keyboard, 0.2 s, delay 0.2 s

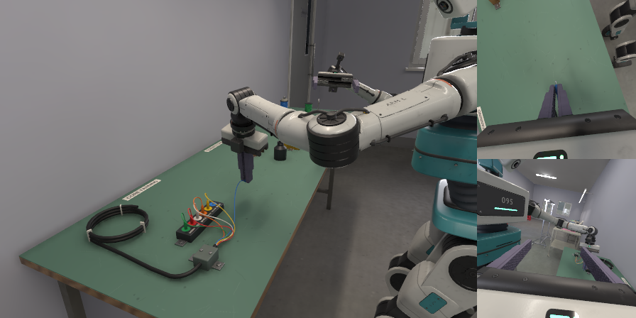R 337 143 1059, -25 7 -97, -97 -7 24, 128. L 18 380 837, 5 96 29, 81 13 -57, 7. Base. Camera 467, -1 36 93, 100 2 0

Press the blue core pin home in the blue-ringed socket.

L> a12 r8 s7 k6 e3 j5 x7
